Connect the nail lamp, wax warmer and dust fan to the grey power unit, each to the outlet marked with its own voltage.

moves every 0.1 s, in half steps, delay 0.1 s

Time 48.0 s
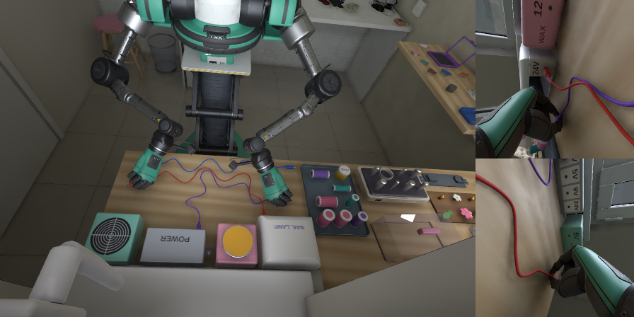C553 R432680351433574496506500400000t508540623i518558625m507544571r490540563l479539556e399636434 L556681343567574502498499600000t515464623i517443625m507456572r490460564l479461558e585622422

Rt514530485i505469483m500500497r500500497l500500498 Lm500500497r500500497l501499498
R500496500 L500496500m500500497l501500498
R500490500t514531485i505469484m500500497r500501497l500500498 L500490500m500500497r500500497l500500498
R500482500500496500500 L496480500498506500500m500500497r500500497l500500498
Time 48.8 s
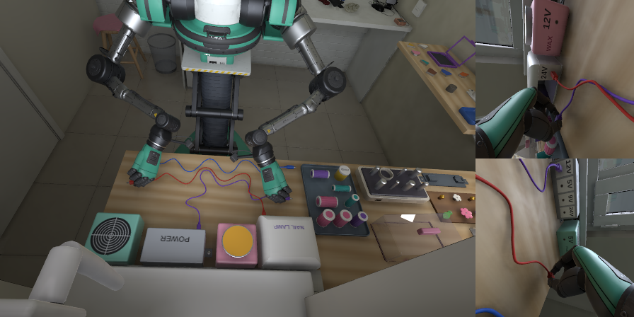C553 R433674350434574488517500402000t516538624i516558626m507544564r490541558l479540552e396634434 L553675342567574493511499599000t515464623i517443625m507456565r490460558l479460553e588620423

R518472487500466498500t505532484m500501499r500501499l500501499 L466472495500536500500m500499498r500499499l500499499
R522478485500466498500e476478497 L462480495502536500500e516482501
R525482483502466500500t499531484l500501499 L460484495502538502500e516482501
R529486483502468500500 L460488497500538502500r499499499e514486504
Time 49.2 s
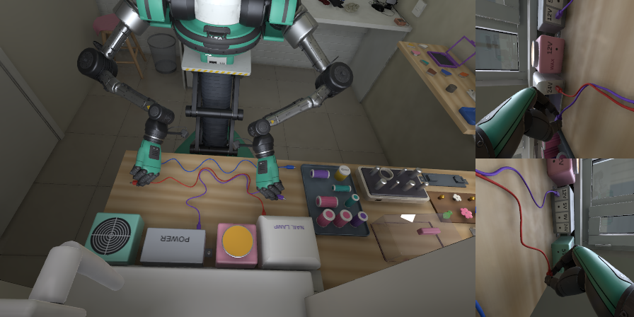C553 R437669346438574473541500409000t522538624i516558625m507545563r490542557l478541551e391630435 L546669341562574476537499593000t515463623i517443625m507455563r490459557l478459551e593616424

R532488485500468498500 L458490497500536502500
R530492485500466498500t498531485i507468483r499501499 L458492499500536500500
R530494485500466498500 L456494499500538500500
R529494483500466498500 L456496497500538502500
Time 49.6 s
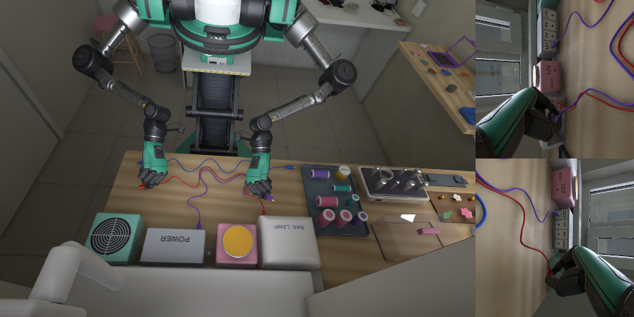C553 R444667342447574459562501422000t521539624i516558625m507545563r490543556l478542551e388627434 L537668340553575460561499579000t515463623i517443625m507455563r490458556l478459551e595614425

R529494481500466498500t498531485 L458496497500536502500
R527496479502466500500 L460496495500536502500
R525500477502466500500t497531484i507468482 L460496493500538502500
R523500475500466498500 L460498491502538500500
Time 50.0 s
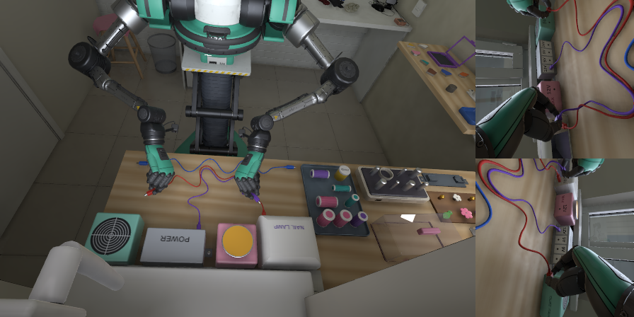C553 R450666338459575448579502439000t520538624i516558625m507545563r489543556l478542551e387624432 L527667338540575448580499560000t515463623i517443625m507455563r490458556l478459551e596612425

R521498473500468498500 L460500491502536500500
R519500471500468498500 L461498485500536502500e493476482
R517500467500466498500 L463500483500538502500
R515502467502466498500 L465500479500538502500
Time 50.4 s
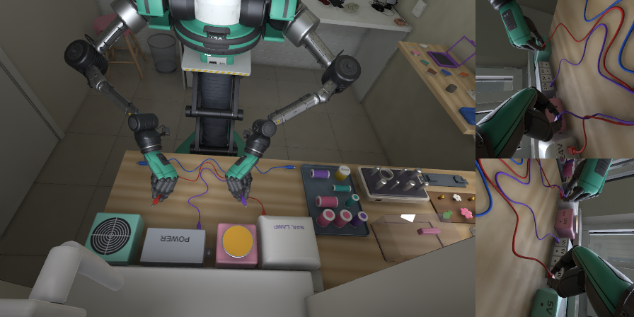C553 R455666331473575440592501460000t514538624i516558625m507545563r489543556l478542551e388620429 L518667336525576439593499536000t515463623i517443625m507455563r490458556l478459551e595609422

R513502468502466500500 L465502477502538502500t506471486r500499500
R509500470500468500500t507532485 L471502477502536502500
R503500474500470498500 L479500481502534502500
R501500482500472498500t510532485i506469483 L489500482500528500500e481466477
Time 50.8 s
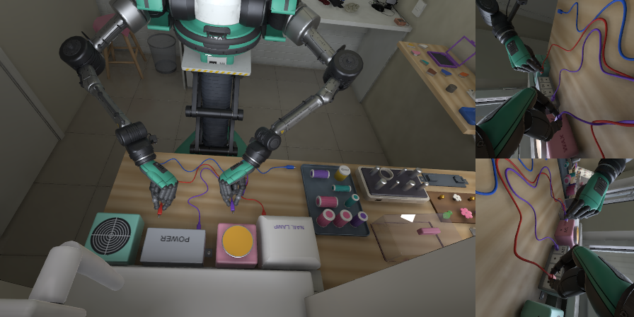C553 R458666324488576436598501483000t510538624i516557625m507545563r489543556l478542551e389615423 L511668331507576436599499510000t515464623i517443625m507455563r490457556l478459551e591602416

R502500488500478498500 L495498484500522500500
R504500492500486500500 L494502494500516502500
R502500498t511532484e504494494 L496498498500508502500
R502498500500498500500
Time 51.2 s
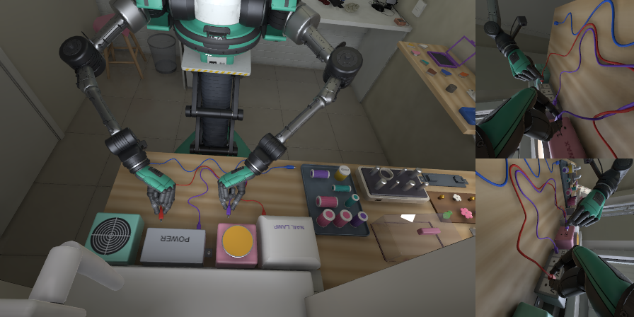C553 R459667322497576435600501496000t511538624i517557625m507545563r489543556l478542551e391613420 L509668328497576435600500496000t515464623i517443625m507455563r490457556l478459551e588598412

L500498502
R500500502
hold
hold
Rt511533484
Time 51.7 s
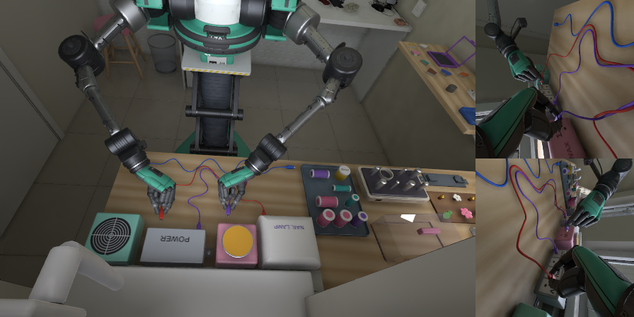C553 R459667322497576435600501496000t512538624i517557625m507545563r489543556l478542551e391612420 L509668328497576435600500495000t515464623i517443625m507455563r490457556l478459551e588598413

hold
hold
hold
hold
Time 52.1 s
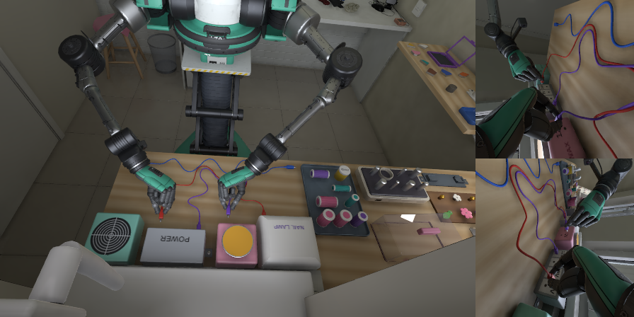C553 R459667322497576435600501496000t514537624i517557625m507545563r489543556l478542551e391612420 L509668328497576436600500495000t515464623i517443625m507455563r490457556l478459551e588598413

hold
hold
hold
hold
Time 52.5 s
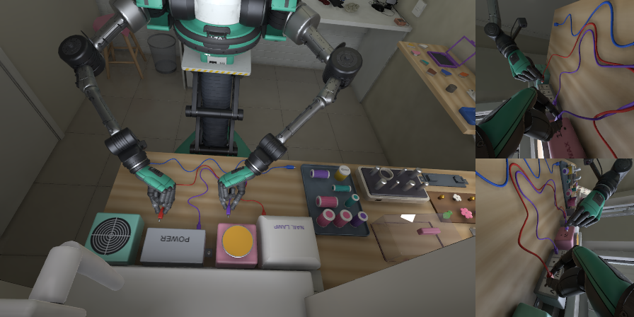C553 R459667322497576435600501496000t518537624i517557625m507545563r489543556l478542551e391612420 L509668328497576436600500495000t516464623i517443625m507455563r490457556l478459551e588598413

hold
Lt507471486
hold
Rt503533484i506470484
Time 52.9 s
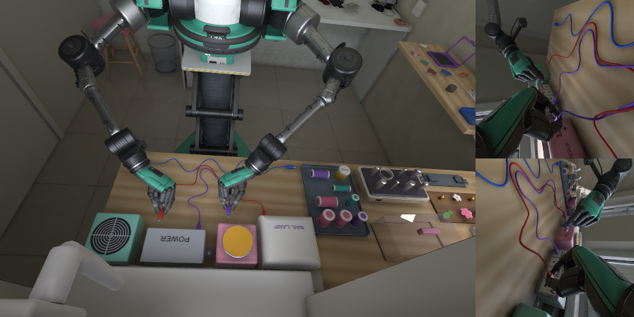C553 R459667322497576435600501496000t519537625i517557625m507545563r489543556l478542551e391612420 L509668328497576436600500495000t516464623i517443625m507455563r490457556l478459551e588598413

hold
hold
hold
Rt501533484 Lt502471486
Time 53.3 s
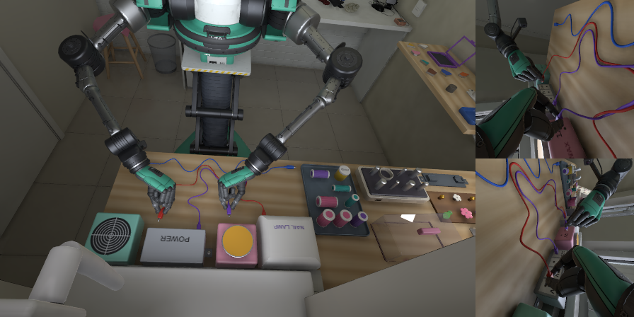C553 R459667322497576435600501496000t519537625i516557625m507545563r489543556l478542551e391612420 L509668328497576436600500495000t519464623i517443625m507455563r490457556l478459551e588598413

hold
hold
hold
hold
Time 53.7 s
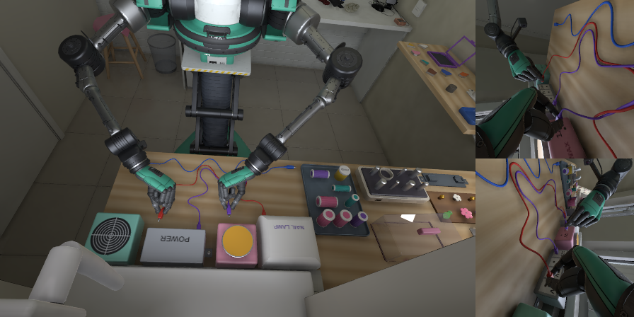C553 R459667322497576435600501496000t518537624i516557625m507545563r489543556l478542551e391612420 L509668328497576436600500495000t518464623i517443625m507455563r490457556l478459551e588598413

hold
hold
hold
hold
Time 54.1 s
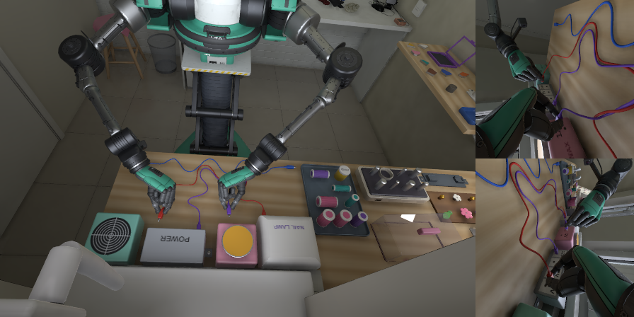C553 R459667322497576435600501496000t518537624i516557625m507545563r489543556l478542551e391612420 L509668328497576436600500495000t518464623i517443625m507455563r490457556l478459551e588598413

hold
Rt500533484i506469483
hold
Lt501471487i505530484
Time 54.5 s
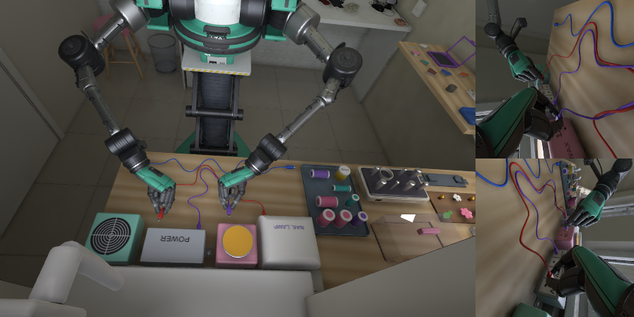C553 R459667322497576435600501496000t518537624i516557625m507545563r489543556l478542551e391612420 L509668328497576436600500495000t518464623i517443625m507455563r490457556l478459551e588598413

hold
hold
Rt507533484
hold
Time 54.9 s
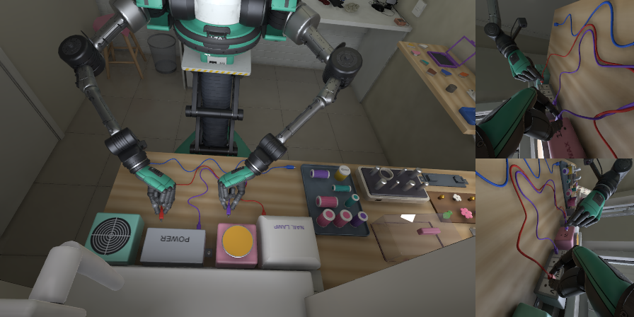C553 R459667322497576435600501496000t511538624i517557625m507545563r489543556l478542551e391612420 L509668328497576436600500495000t516464623i517443625m507455563r490457556l478459551e588598413

hold
hold
Rt511532484
hold
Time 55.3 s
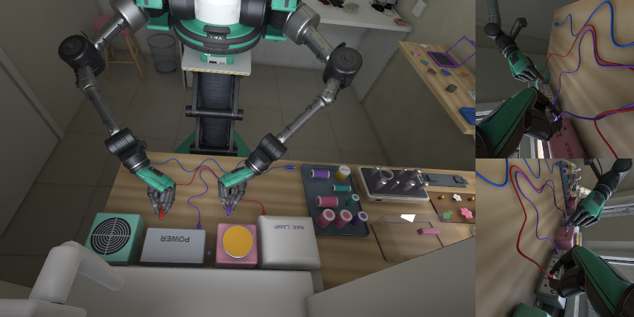C553 R459667322497576435600501496000t511538624i517557625m507545563r489543556l478542551e391612420 L509668328497576436600500495000t515464623i517444625m507455563r490457556l478459551e588598413

hold
Lt506471486i505529484
hold
hold
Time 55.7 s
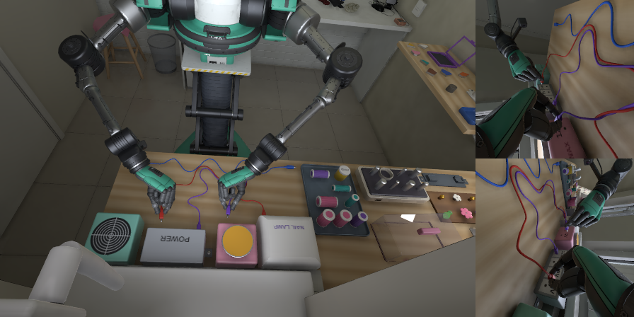C553 R459667322497576435600501496000t512538624i517557625m507545563r489543556l478542551e391612420 L509668328497576436600500495000t515464623i517444625m507455563r490457556l478459551e588598413

Rt511533484
hold
hold
hold
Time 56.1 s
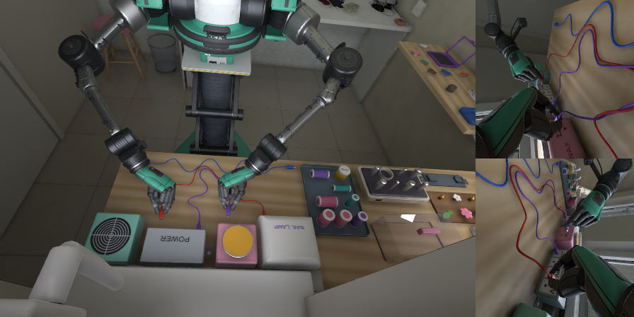C553 R459667322497576435600501496000t513537624i517557625m507545563r489543556l478542551e391612420 L509668328497576436600500495000t515464623i516444625m507455563r490457556l478459551e588598413

hold
hold
hold
hold
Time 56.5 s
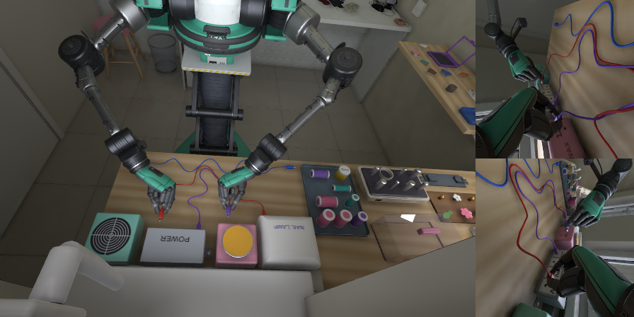C553 R459667322497576435600501496000t516537624i517557625m507545563r489543556l478542551e391612420 L509668328497576436600500495000t515464623i516444625m507455563r490457556l478459551e588598413

hold
hold
R498506498500496500500 L502508498
R496514496500492500500 L502516496498502500500
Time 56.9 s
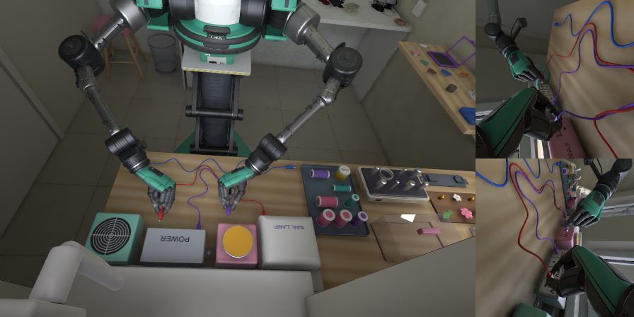C553 R459667322497576435600501497000t518537625i517557625m507545563r489543556l478542551e391612420 L509668328497576435600500495000t515464623i516444625m507455563r490457556l478459551e588598413

R496522494498488500500 L504524494
R494526490498486500500 L504526492
R494524488498488500500 L504524490500502500500
R496518488500492500500 L504520488
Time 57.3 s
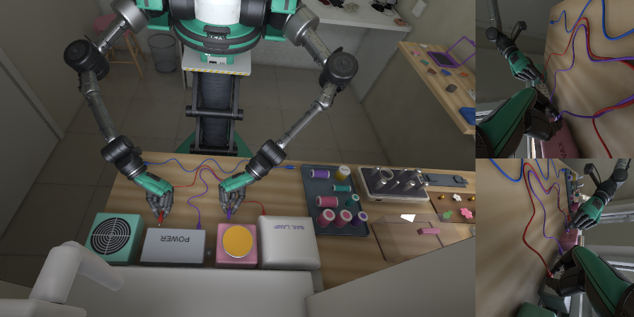C553 R458672320503575434600501506000t518537625i517557625m507545563r489543556l478542551e393615420 L510673327496576435600500494000t516464623i516444625m507455563r490457556l478459551e587602413

R498510490 L502512490
R500502490 L500504492
R500500492 L500500492
R500498490 L500498490
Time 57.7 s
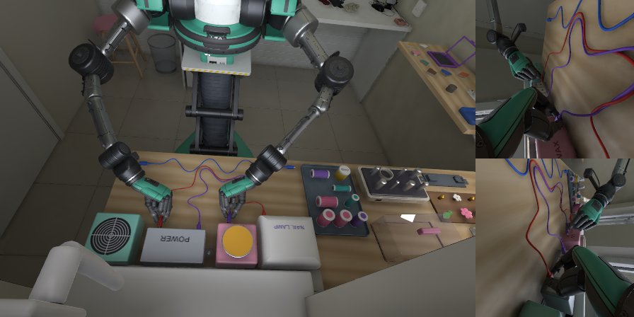C553 R458674318505575434600501508000t519537625i517557625m507545563r489543556l478542551e397617418 L510675324496576435600500494000t516464623i516444625m507455563r490457556l478459551e585606413

R500500490 L502498488
R500500490 L502500490
R500498490t503533484i506470484 L500500492
R500498490 L500498490
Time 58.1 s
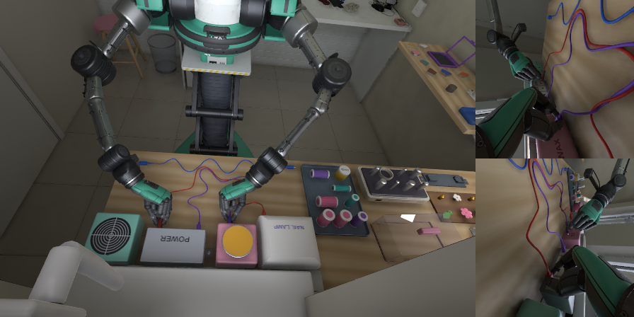C553 R458674316505575434600501508000t519537625i517557625m507545563r489543556l478542551e398617417 L510675322496576435600500494000t516464623i516444625m507455563r490457556l478459551e584607412

hold
Rt500533484
hold
hold
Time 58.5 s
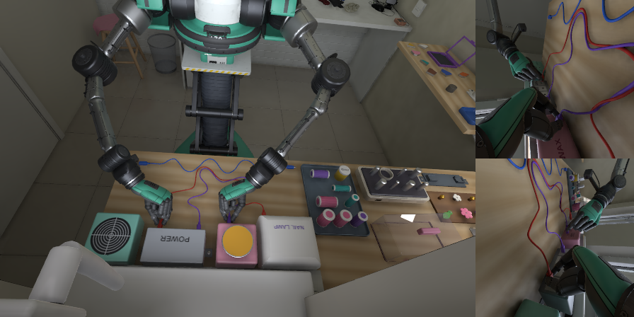C553 R458674316505575435600501508000t520538625i516557625m507545563r489543556l478542551e399617417 L510675322496576435600500493000t517464623i516444625m507455563r490457556l478459551e583607412

R498500500
R498500510
R501498520t499532484i507469483
R503492528 L502500494
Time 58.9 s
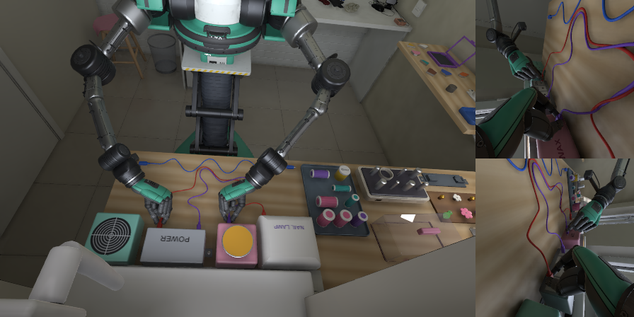C553 R458673317505575434600501508000t520537625i516557625m507545563r489543556l478542551e398617417 L510675322496576435600500493000t517464623i516443625m507455563r490457556l478459551e583607412

R501482524500498500500
R501476516500496500500
R502474506502494500500
R500478502502492500500t499532484e494486496
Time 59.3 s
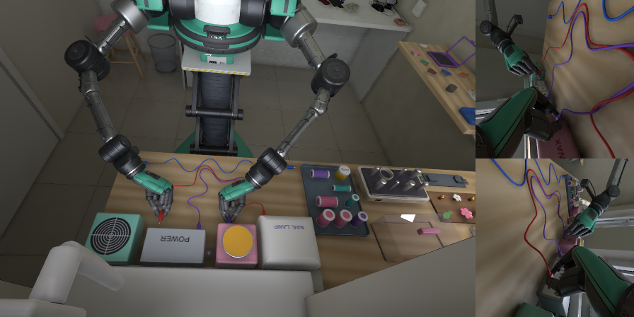C553 R458669321506575434600501510000t519537625i516557625m507545563r489543556l478542551e393616420 L510675322496576435600500493000t518464623i516443625m507455563r490457556l478459551e583607412

R500484502502494500500
R500490502502496500500
hold
hold
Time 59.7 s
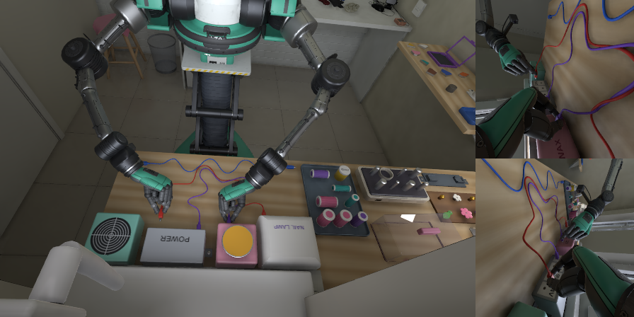C553 R459666322508576435599501514000t516537624i516557625m507545563r489543556l478542551e393614420 L510675322496576435600500493000t518464623i516443625m507455563r490457556l478459551e583607412

Lt502471486
hold
hold
hold
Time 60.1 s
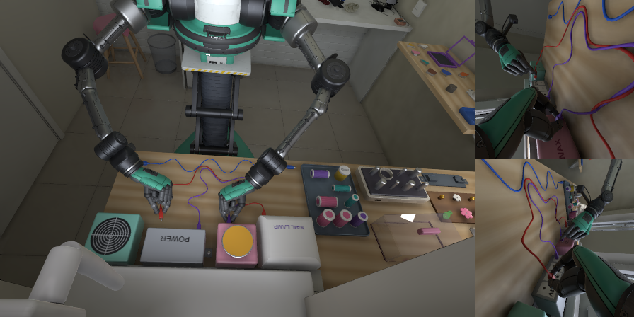C553 R459666322508576435599501514000t512537624i516557625m507545563r489543556l478542551e393614419 L510675322496576435600500493000t517464623i516443625m507455563r490457556l478459551e583607412

hold
Rt508532484
hold
hold
